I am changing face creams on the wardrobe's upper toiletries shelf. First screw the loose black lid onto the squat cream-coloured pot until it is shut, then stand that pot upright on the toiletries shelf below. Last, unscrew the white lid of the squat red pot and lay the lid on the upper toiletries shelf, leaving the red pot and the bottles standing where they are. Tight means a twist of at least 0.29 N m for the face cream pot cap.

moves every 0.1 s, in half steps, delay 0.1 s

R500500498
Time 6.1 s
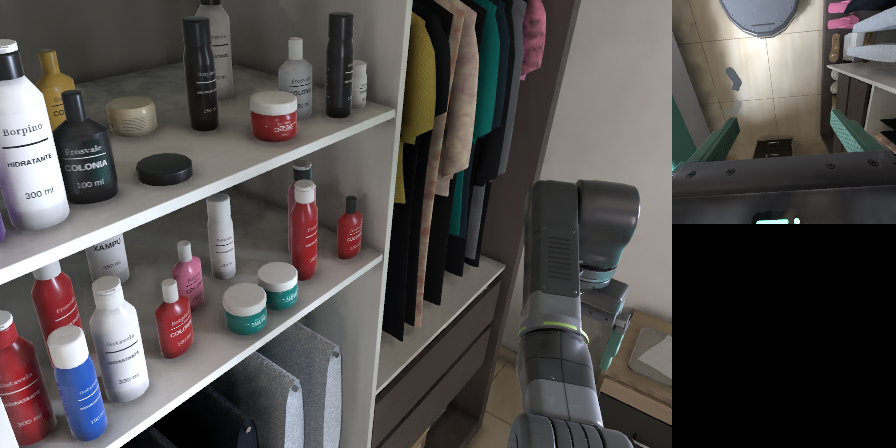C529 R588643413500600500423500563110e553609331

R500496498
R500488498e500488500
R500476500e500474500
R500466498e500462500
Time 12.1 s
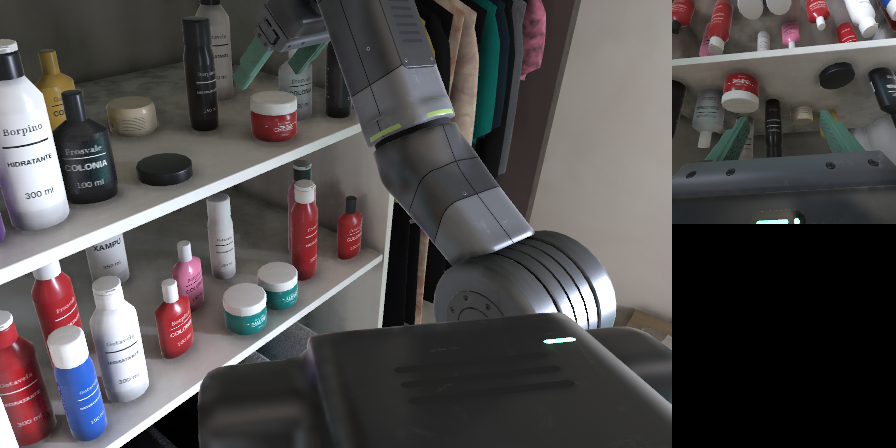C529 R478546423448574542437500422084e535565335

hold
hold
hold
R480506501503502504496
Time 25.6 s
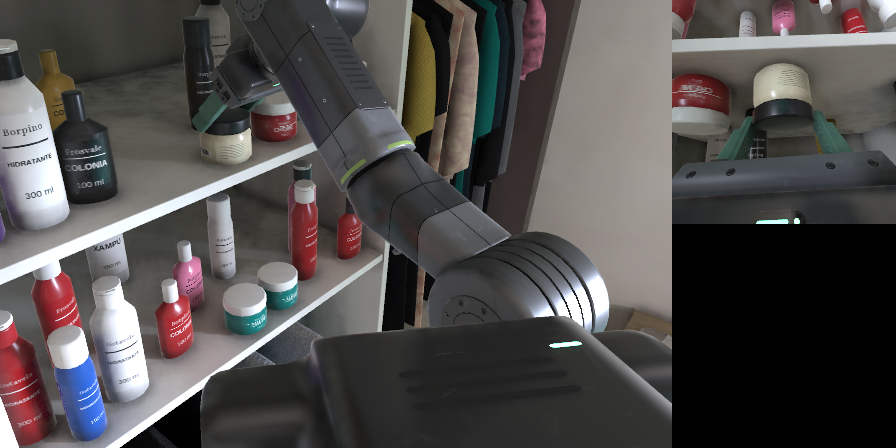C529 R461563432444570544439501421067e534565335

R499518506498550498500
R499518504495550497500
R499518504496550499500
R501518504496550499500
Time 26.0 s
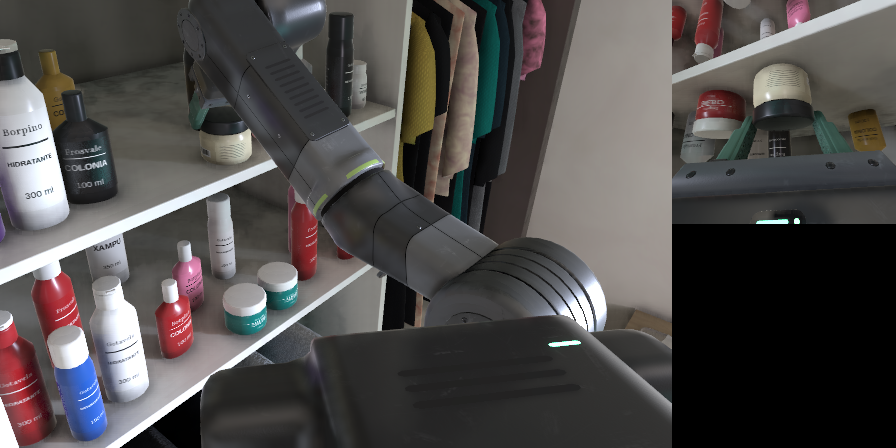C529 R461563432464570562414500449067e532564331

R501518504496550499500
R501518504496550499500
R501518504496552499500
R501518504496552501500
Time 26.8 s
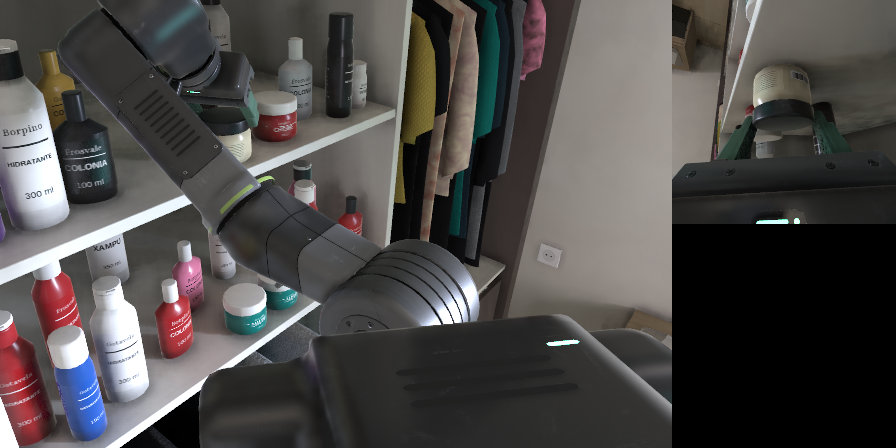C529 R463563432515570570402500521067e511572340

R500506498
R502506498
R502506498500500500500
hold
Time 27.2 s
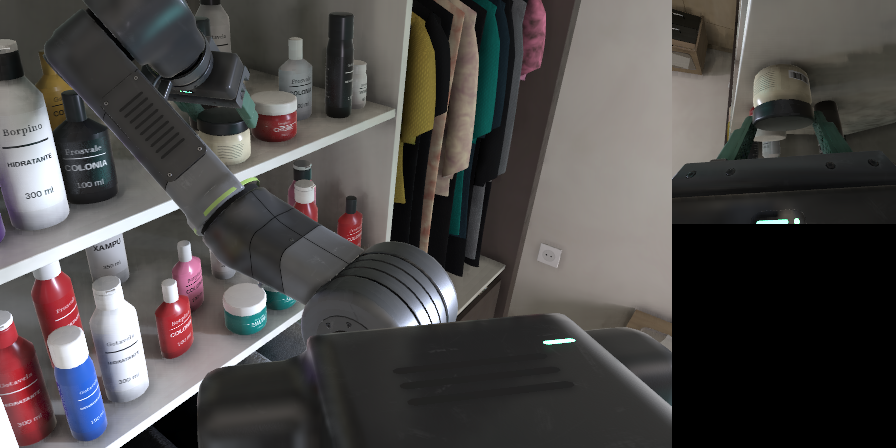C529 R463563432517570570403500524067e510573341

hold
R502502498498500500512
R504500497500498500500
hold
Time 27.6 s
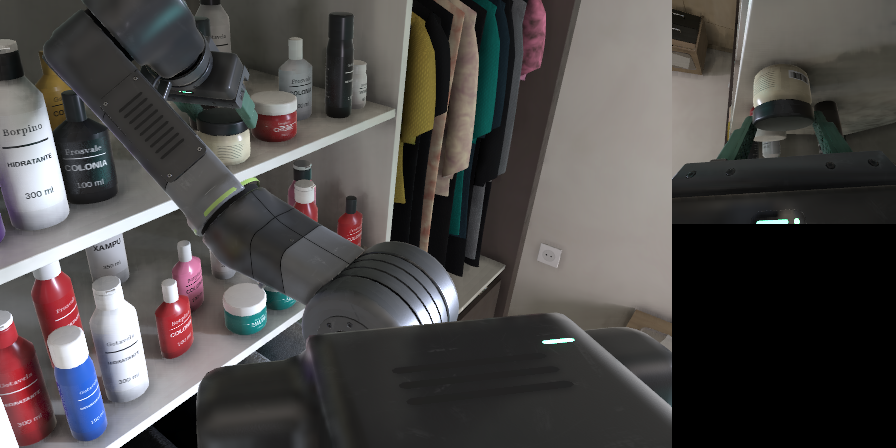C529 R463564432517570570403500523069e510573341

R506498497500498500500
R502498500500484500500
R500500500500464500500
R504498497500448502500
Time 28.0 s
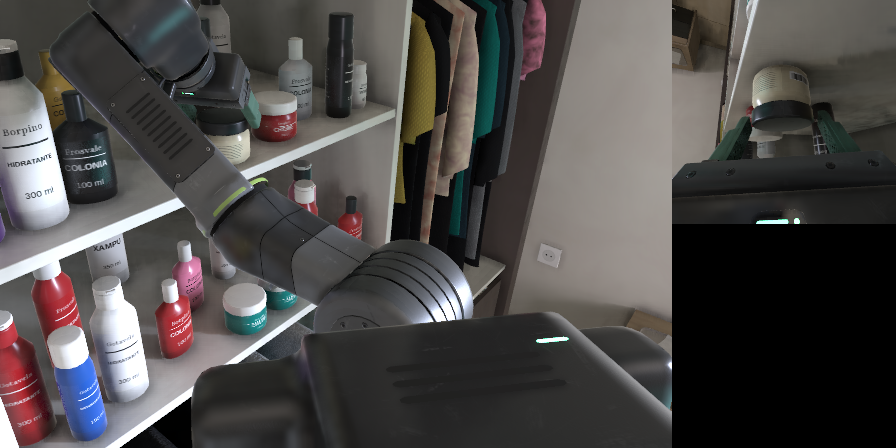C529 R462564432511569571401501514079e513571339

R502498498498436502500
R500498498498432500500
R498498500500430500500
R498498498500430502500
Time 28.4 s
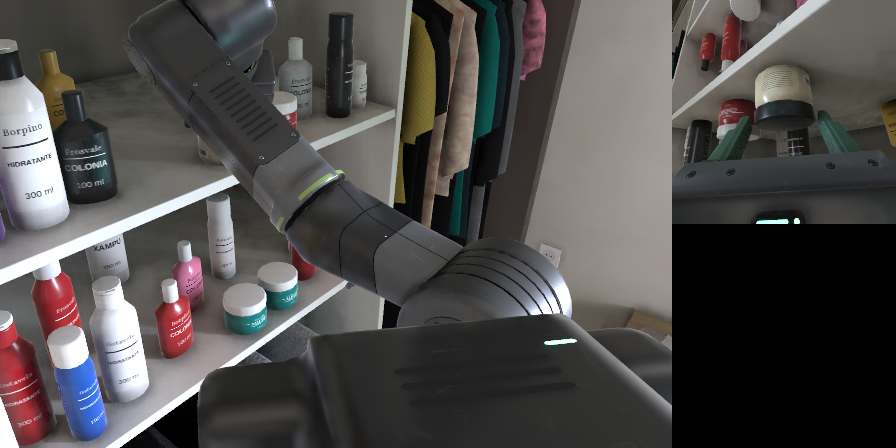C529 R462563431478570568405501468079e528565332

R499498496500430502500
R499498496500430500500
R501498496500432500500
R501498496500432500500
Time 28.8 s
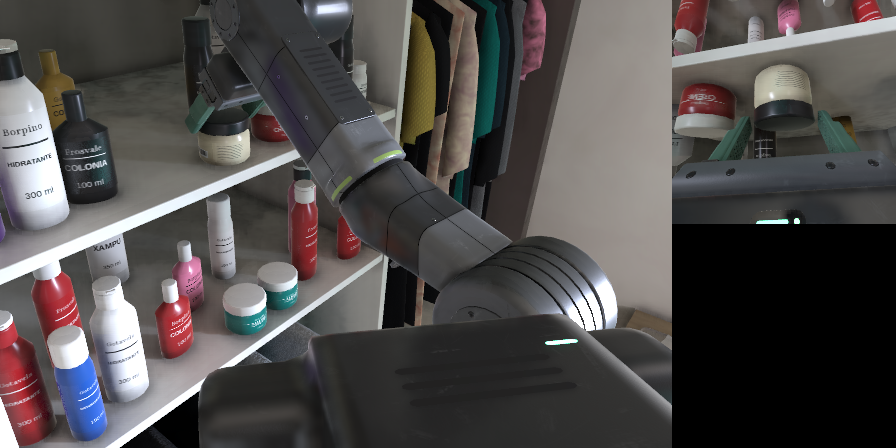C529 R461563431446570547434501425079e534564331

R501498494500430502500
R501500494500430502500
R503500495500432500500
R501500496498442500500
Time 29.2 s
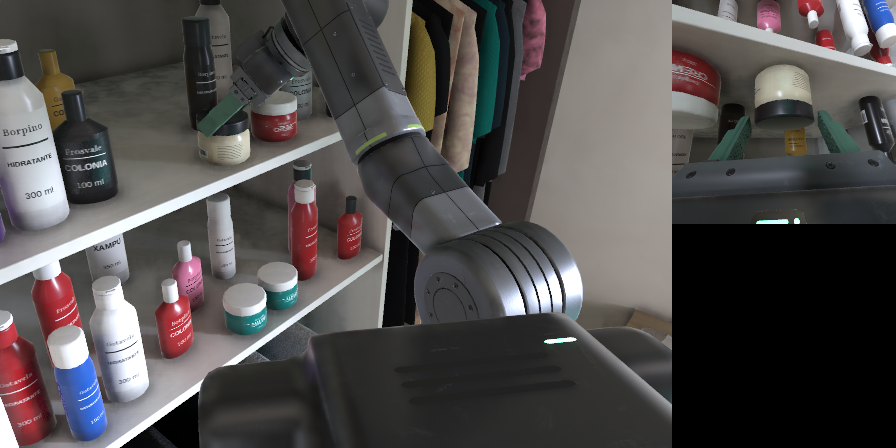C529 R461563430429569515480501402079e532567342

R501500496498456500500
R503500493500476500500
R503500495500492500500
hold
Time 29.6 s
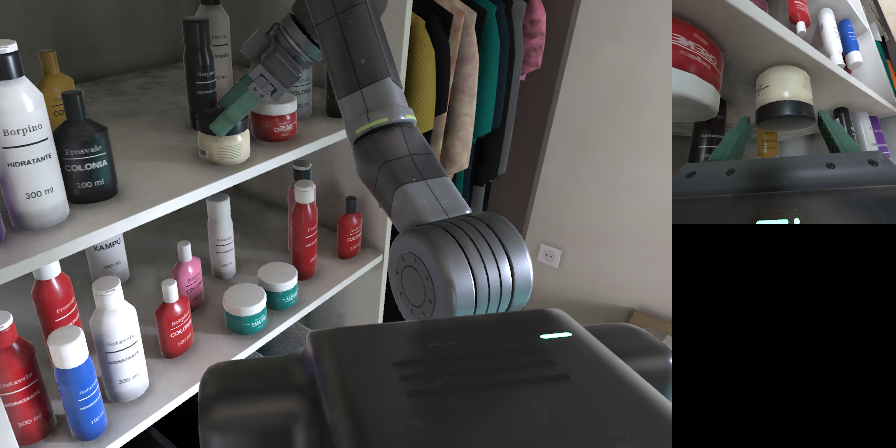C529 R461563430428569495507501400079e528572356

hold
hold
hold
R502498498500500500460
R502498498500500500460
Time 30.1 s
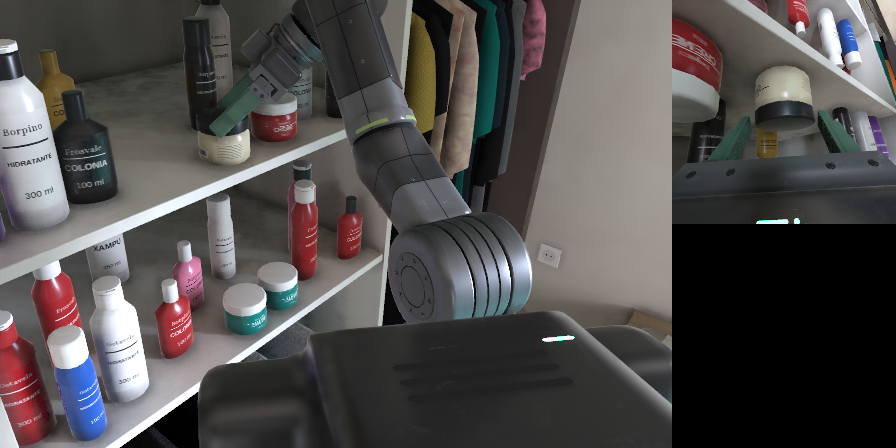C529 R461563430428569495507500400079e528572357

R502498498500500500460
R504498497500500500460
R503498495500500500490
R503498495500500500490
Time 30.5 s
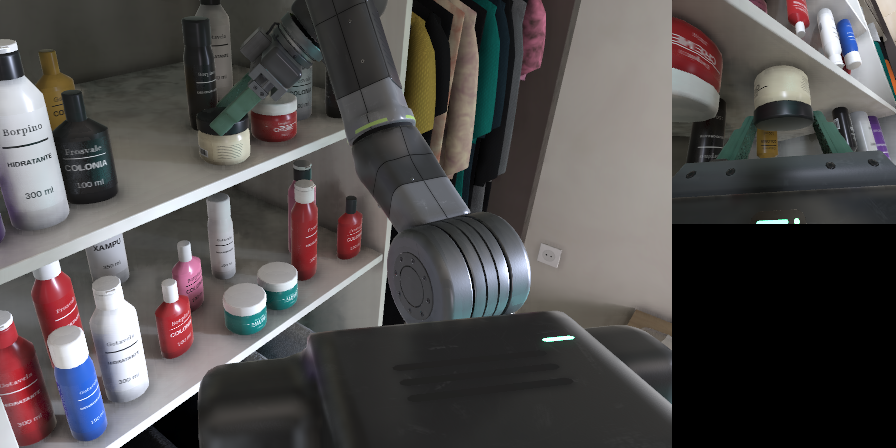C529 R461563430428570495507500400067e528573357

R500502498500500500490
R498506500500500498500
R496512501
R494514503
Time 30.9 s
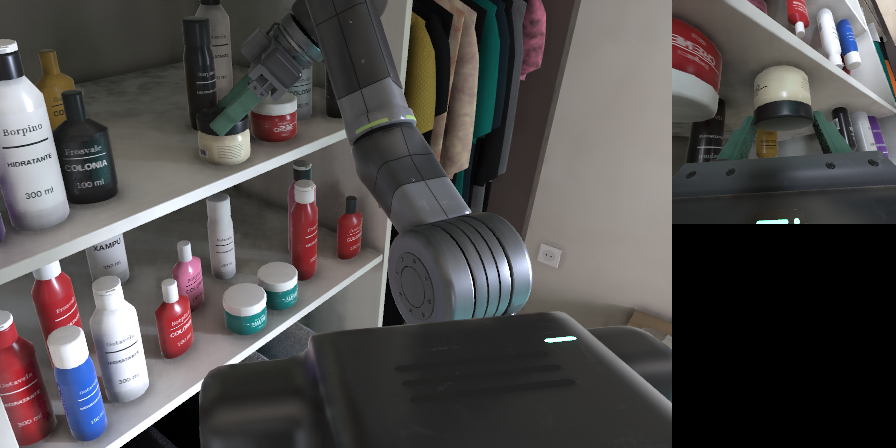C529 R461563430428570495507500400067e528573357

R492516503499508496500
R493518505499520496500
R493518505499534496500
R493518507499546496500
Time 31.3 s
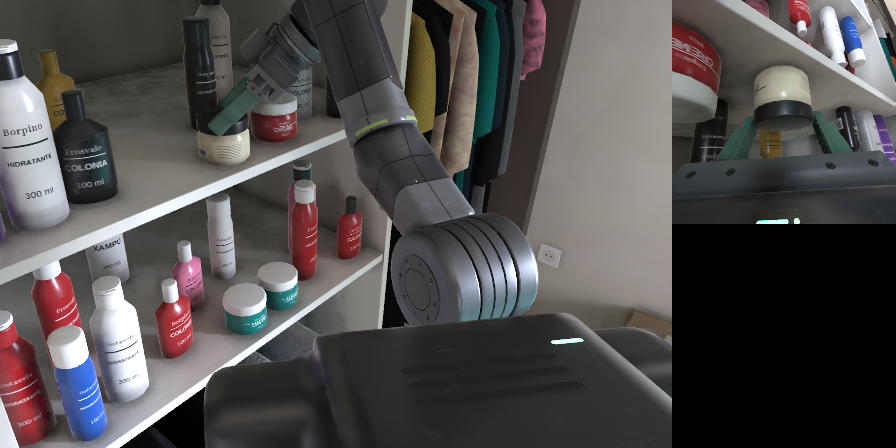C529 R461563430428570502497501400067e530570351

R495520507499552496500
R497520507499554496500
R497520509497554496500
R497518509497554496500
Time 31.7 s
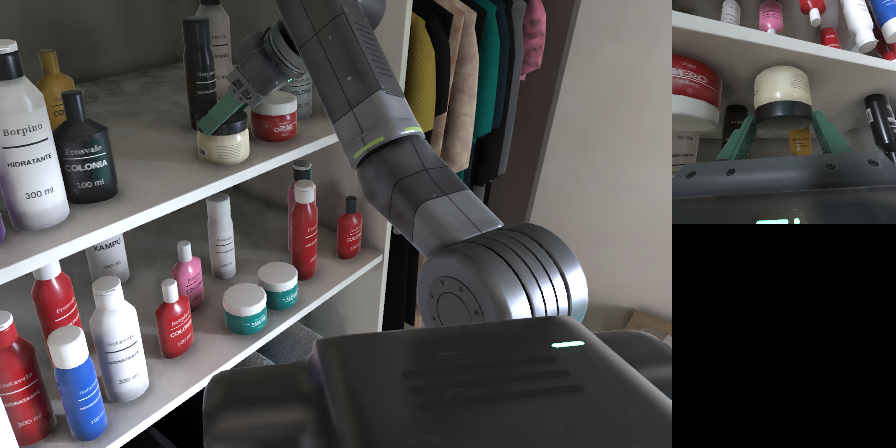C529 R460563431433569526464501407067e533566340

R497518509497554496500
R499520508497554496500
R499520508495554497500
R499520508495554497500
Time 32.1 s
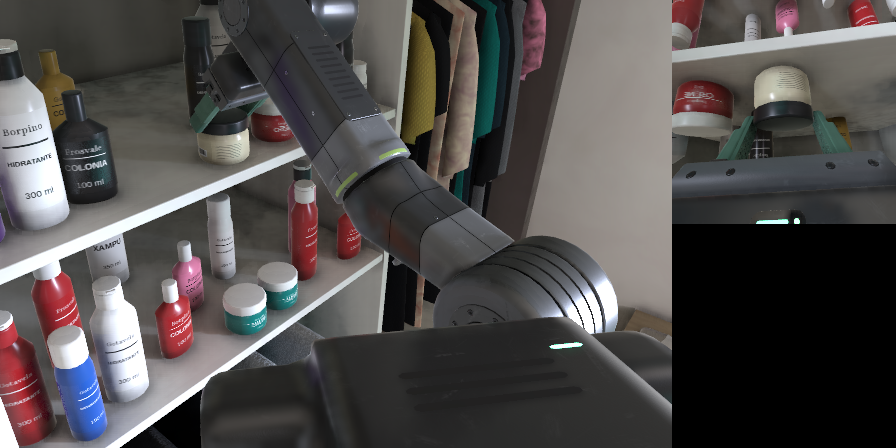C529 R461563431449569551430501429067e534564331

R501520508496554499500
R501520508496554499500
R501520508496554499500
R503520508496554499500
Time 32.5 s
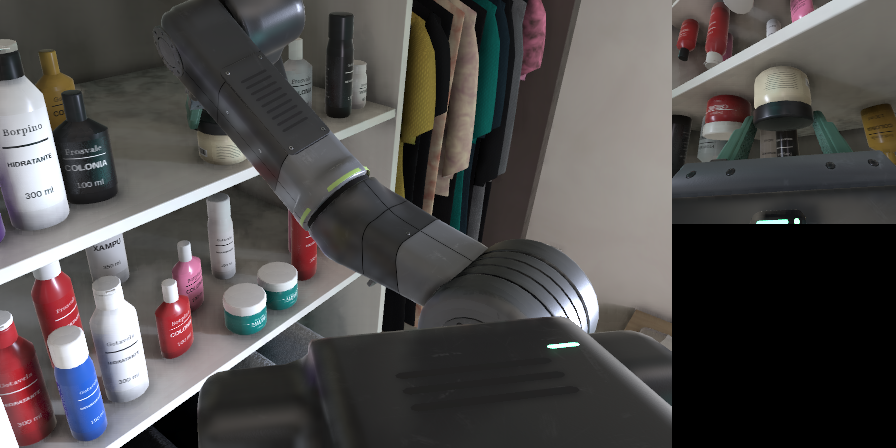C529 R461564432477569568406500467067e528565331

R503520508496556499500
R503522508494556499500
R503522508494550501500
R501524508496540501500
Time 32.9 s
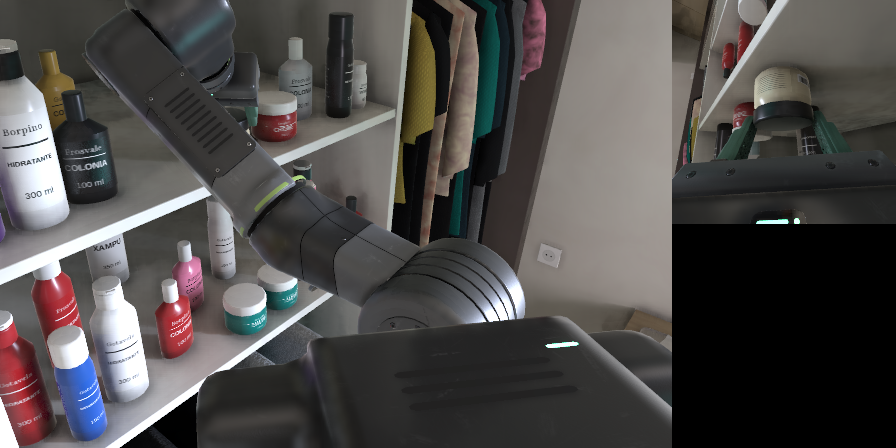C529 R462564432505570571400500507067e515570338

R503518506496528501500
R504510501498514500500
R504504499
hold
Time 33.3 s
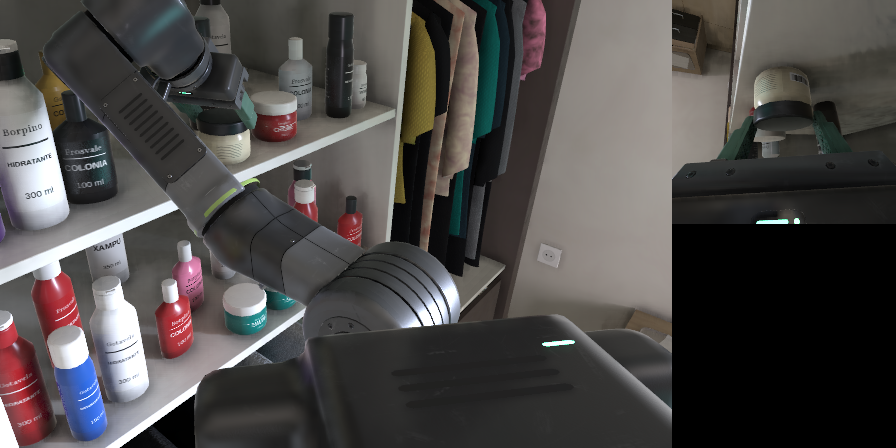C529 R462564432517570570403500524067e510572340

R504504499500500500500
hold
hold
hold
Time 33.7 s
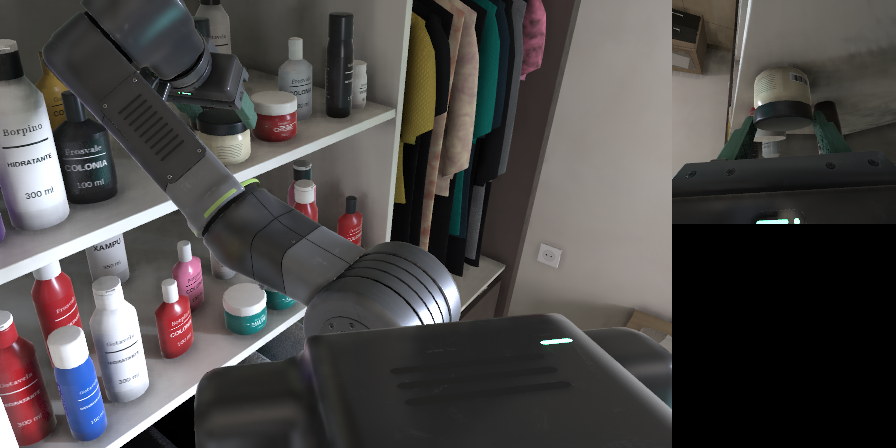C529 R463564432517570570403500524067e510572340

R504502499500500500512
R504500497
hold
R502498498500496500500
R502498500500482500500
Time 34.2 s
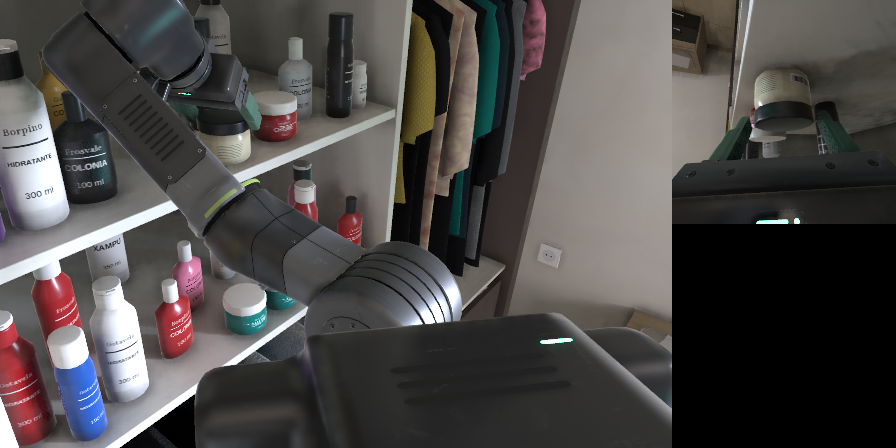C529 R462564431516570570403500523079e511572340

R502498500500464500500
R504498499500448500500
R502500500500436500500
R500500500500432502500
